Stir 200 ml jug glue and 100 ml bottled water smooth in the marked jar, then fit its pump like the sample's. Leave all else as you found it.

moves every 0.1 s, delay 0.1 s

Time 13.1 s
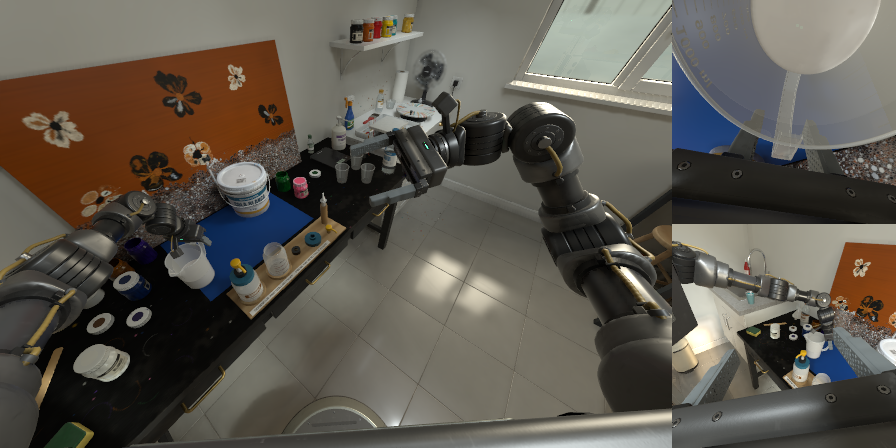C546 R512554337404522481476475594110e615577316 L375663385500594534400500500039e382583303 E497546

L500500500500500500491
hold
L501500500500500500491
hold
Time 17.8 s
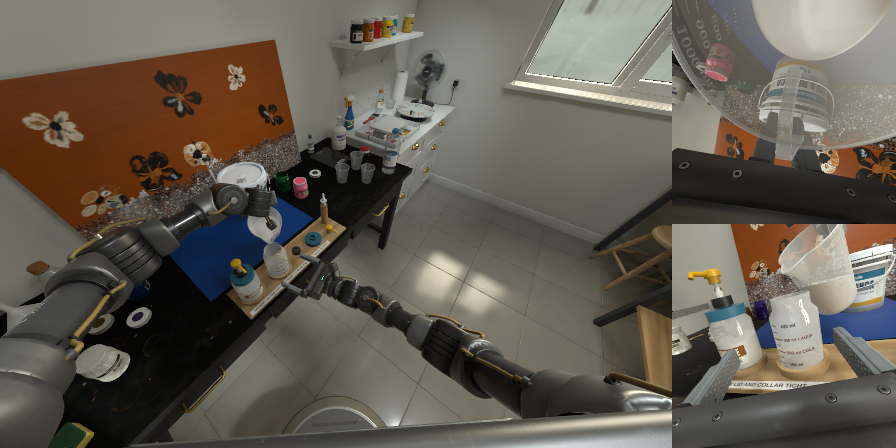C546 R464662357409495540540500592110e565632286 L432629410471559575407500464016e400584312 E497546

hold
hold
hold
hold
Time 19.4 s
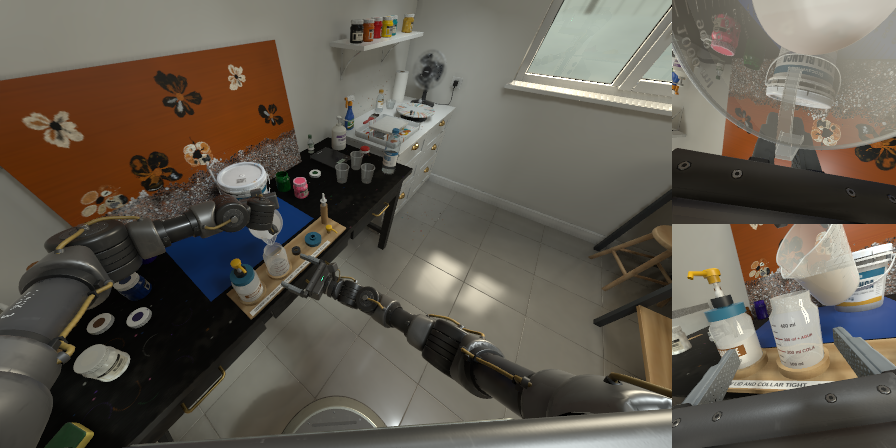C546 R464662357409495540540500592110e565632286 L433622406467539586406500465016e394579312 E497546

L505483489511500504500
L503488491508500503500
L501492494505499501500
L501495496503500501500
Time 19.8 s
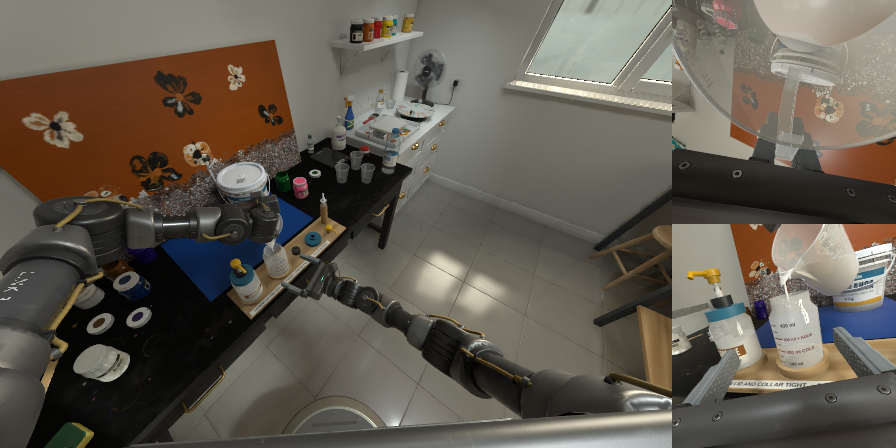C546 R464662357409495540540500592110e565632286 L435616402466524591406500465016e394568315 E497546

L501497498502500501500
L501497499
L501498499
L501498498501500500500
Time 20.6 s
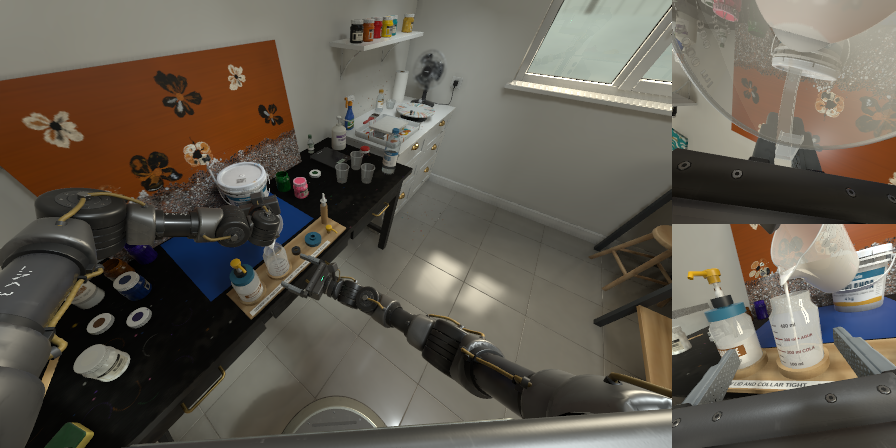C546 R464662357409495540540500592110e565632286 L435615401465521591407500465016e396565317 E497546

hold
L501498499
L501498498
L500498498501500500500
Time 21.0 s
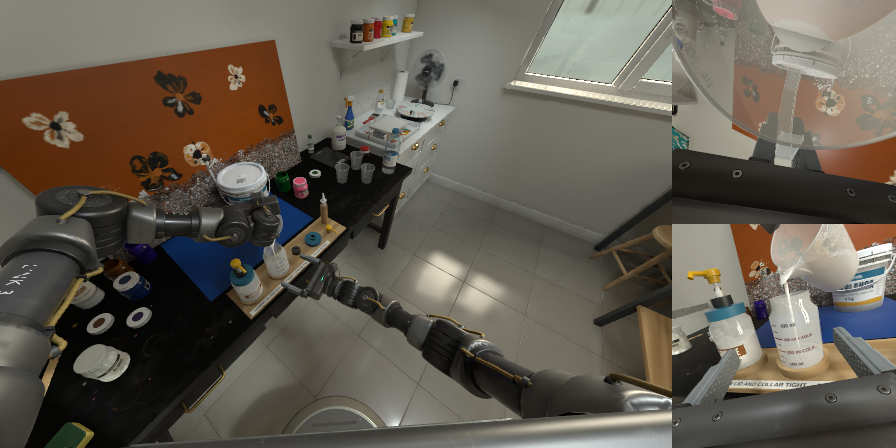C546 R464662357409495540540500592110e565632286 L435615401465520592406500465016e396564317 E497546

hold
L500498499
hold
hold
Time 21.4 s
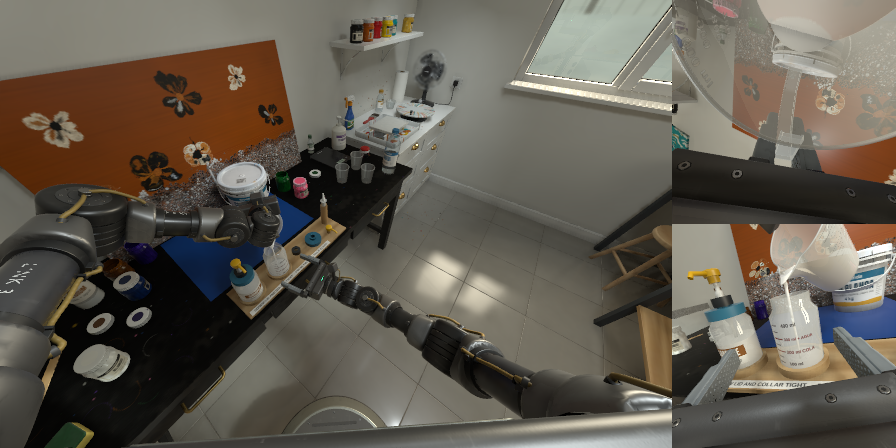C546 R464662357409495540540500592110e565632286 L435614401465519592406500465016e397563317 E497546

L501498499501500500500
L501498498
hold
hold
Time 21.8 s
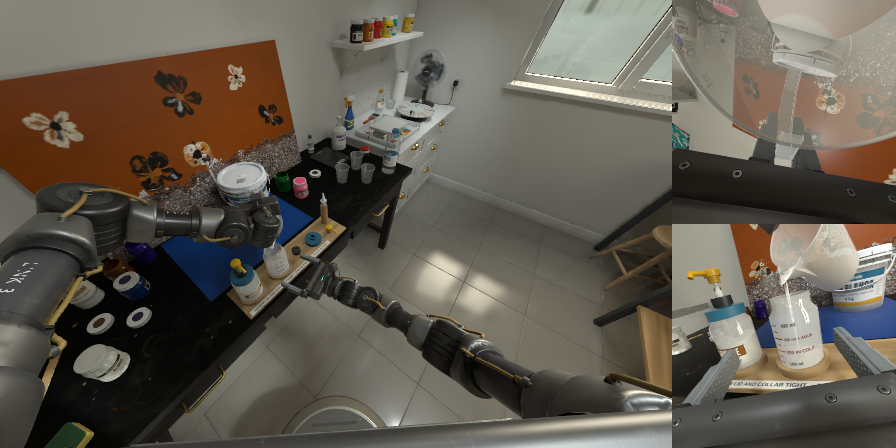C546 R464662357409495540540500592110e565632286 L435614400465518592406500465016e397563318 E497546

L500498499501500501500
L500497499
L501497499
hold
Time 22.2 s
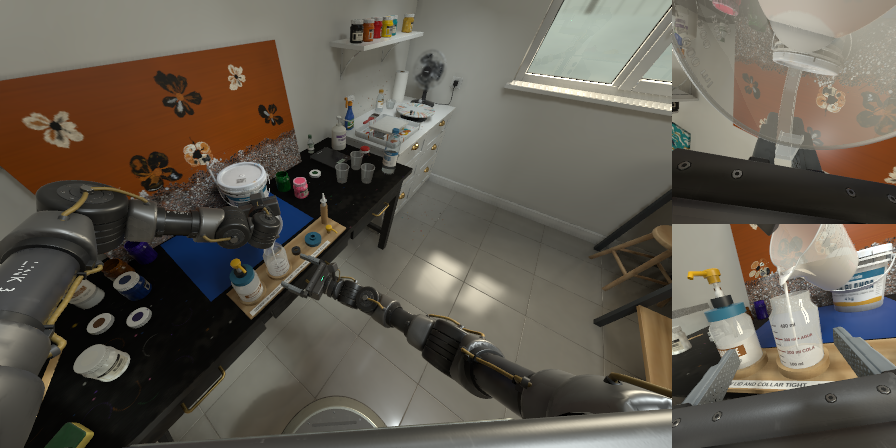C546 R464662357409495540540500592110e565632286 L435614400465517592406500465016e397562318 E497546

L500499498501500500500
L500498499
L501497499
hold
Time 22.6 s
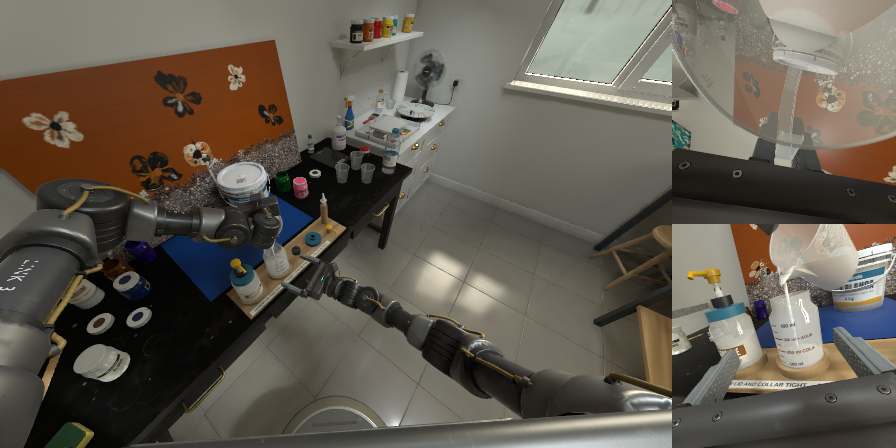C546 R464662357409495540540500592110e565632286 L435614400465516592406500465016e398562318 E497546

L501498498501500500500
hold
L501498499501500501500
L500499499
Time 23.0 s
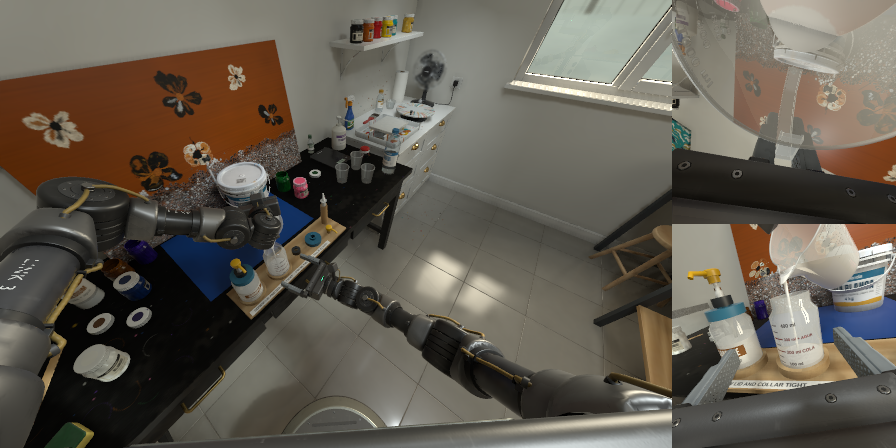C546 R464662357409495540540500592110e565632286 L436613400465516592406501465016e398561318 E497546

hold
L500498499
L500498498501500500500
L501498498
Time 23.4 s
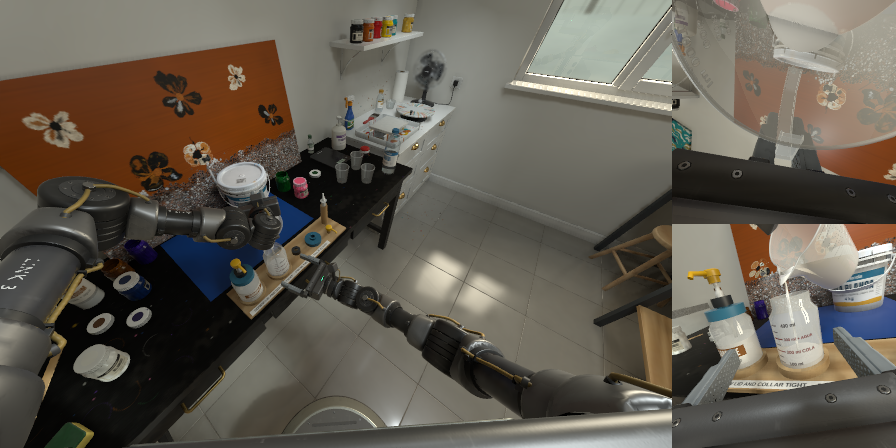C546 R464662357409495540540500592110e565632286 L436613399465515592406500465016e398561318 E497546

hold
L501497499
L500498499501500500500
hold
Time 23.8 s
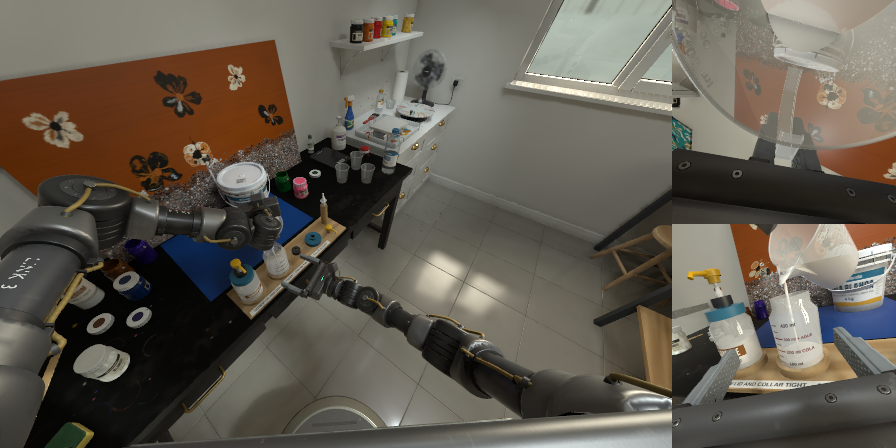C546 R464662357409495540540500592110e565632286 L436613399465515593406500465016e398560319 E497546

L500498499501500501500
hold
L501498498
L501499498501500500500
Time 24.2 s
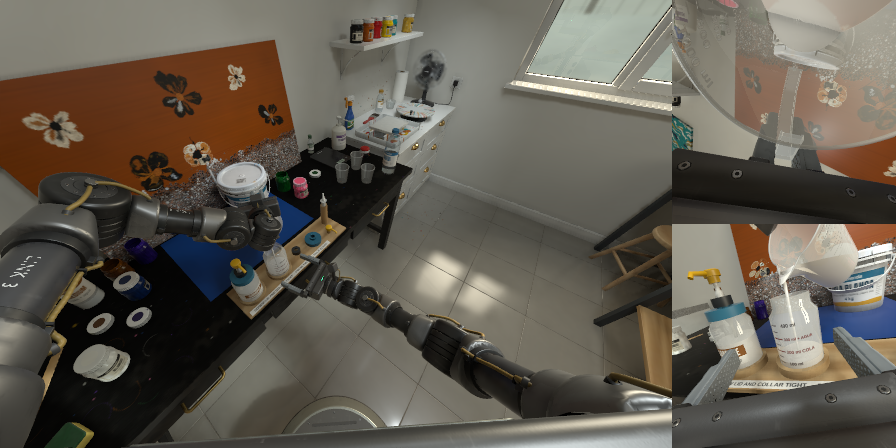C546 R464662357409495540540500592110e565632286 L436612399465513593406500465016e399559319 E497546

hold
hold
hold
hold
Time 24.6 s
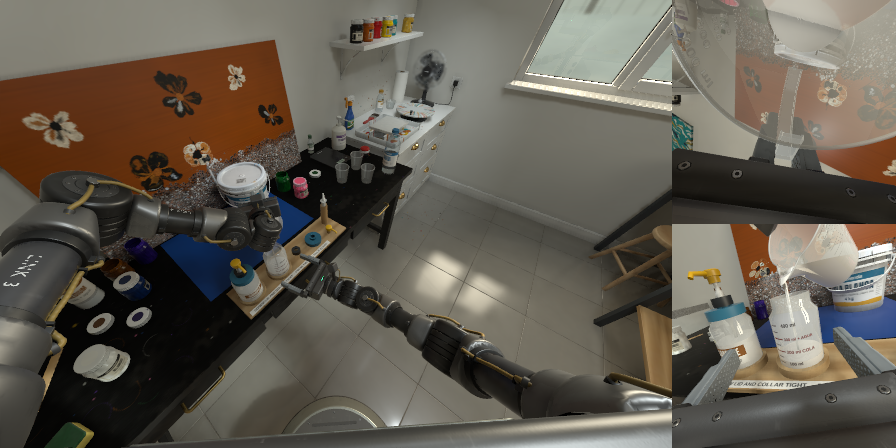C546 R464662357409495540540500592110e565632286 L436612399465512593406500465016e400559319 E497546

hold
L500498499
L501498499501500500500
L501497499
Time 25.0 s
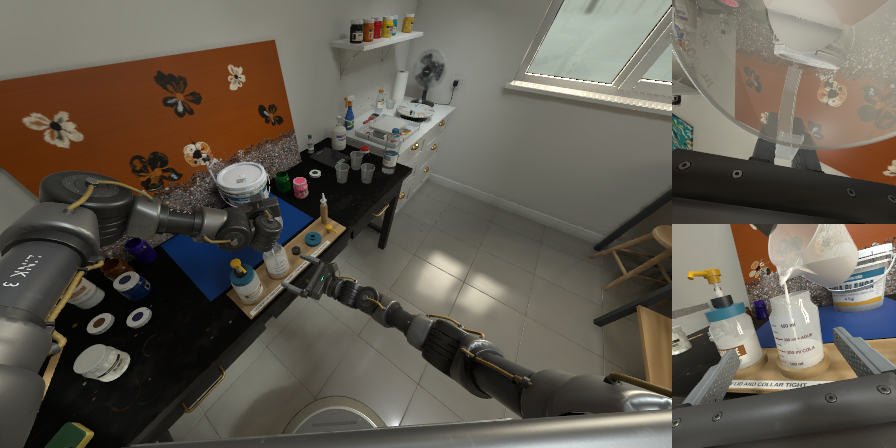C546 R464662357409495540540500592110e565632286 L436612399465513593406500465016e400559319 E497546

L501498498
L501498498501500501500
hold
hold
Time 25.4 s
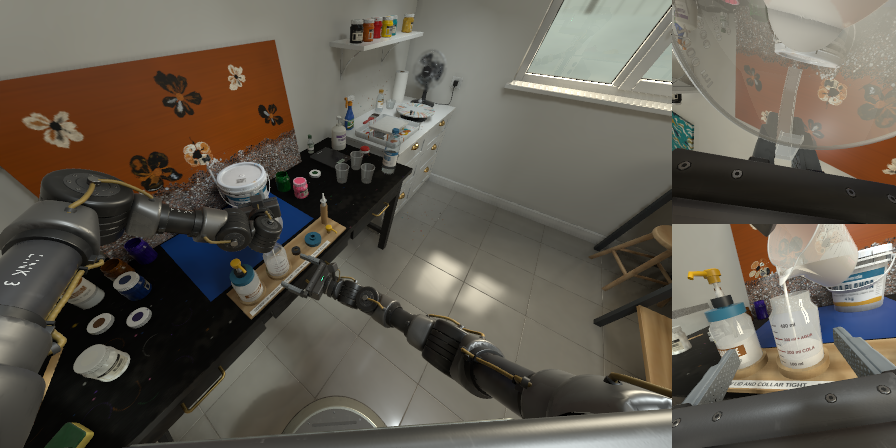C546 R464662357409495540540500592110e565632286 L436612398465511593406500465016e400558320 E497546

L500498499
hold
L500498499501500500500
hold
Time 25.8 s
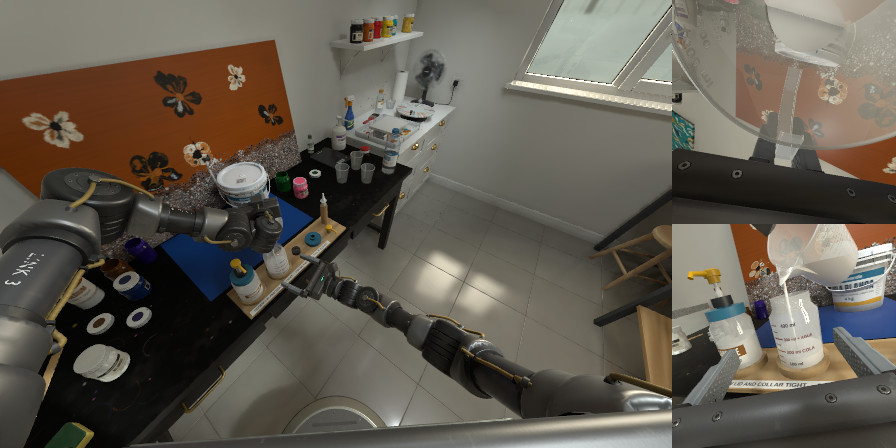C546 R464662357409495540540500592110e565632286 L436612398465511593406500465016e400558320 E497546

hold
hold
hold
hold
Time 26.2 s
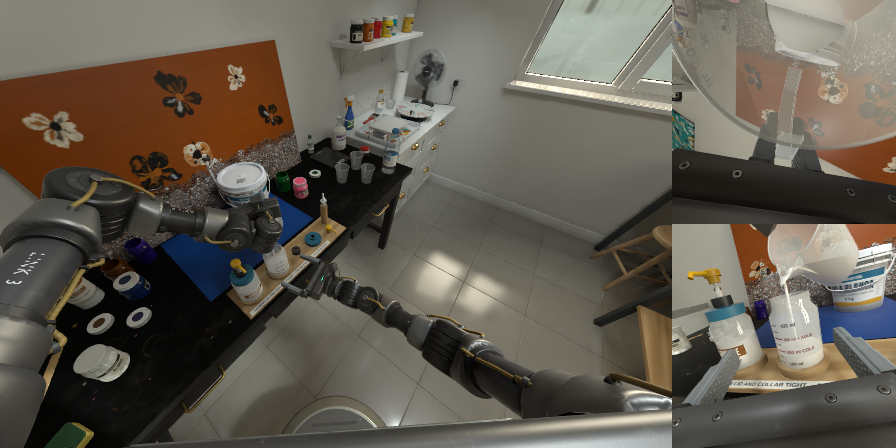C546 R464662357409495540540500592110e565632286 L436612398465510593406500465016e401558320 E497546

L500498499
hold
hold
hold
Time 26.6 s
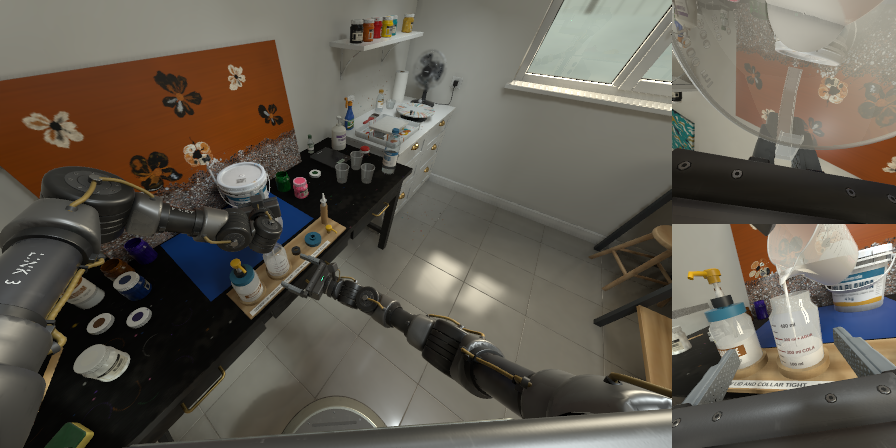C546 R464662357409495540540500592110e565632286 L436611398465510593406500465016e401558320 E497546

hold
hold
hold
hold
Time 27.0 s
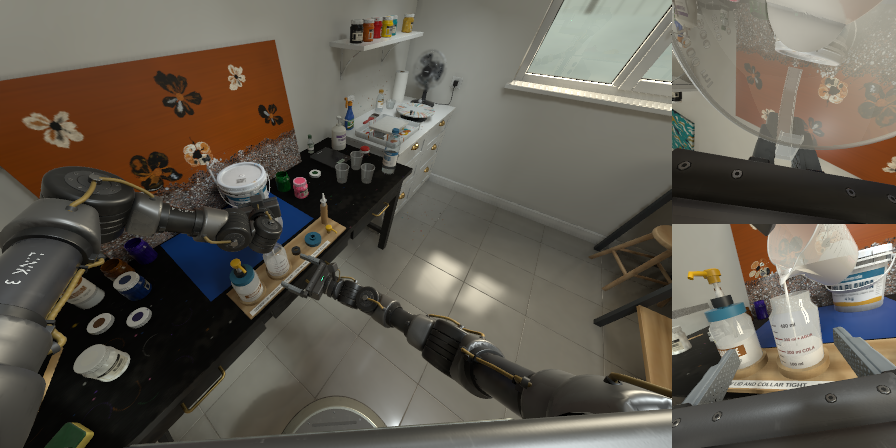C546 R464662357409495540540500592110e565632286 L436611398465510593406500465016e401558320 E497546

hold
hold
hold
L500499499501500500500
